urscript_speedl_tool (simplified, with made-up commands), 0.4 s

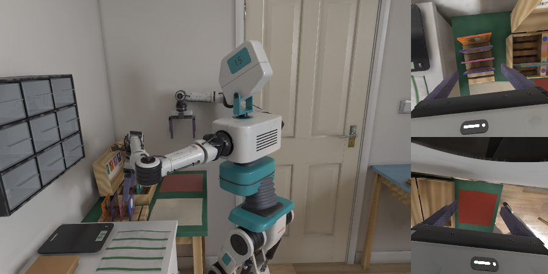R -156 439 1622, 0 100 0, 100 0 -3, 128. L -371 556 1117, -21 98 -1, -7 -1 100, 128. Base. Camera 700, -1 27 96, 100 3 0

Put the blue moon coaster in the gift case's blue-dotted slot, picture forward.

right: speedl(in_tool([0.000, 0.000, 0.000, 0.00, 0.00, 0.00]), a=5)
right: rq_move(0)
left: speedl(in_tool([-0.010, -0.002, 0.017, 0.02, -0.01, 0.01]), a=5)
left: rq_move(1)
set_base([0.000, 0.000, 0.000])
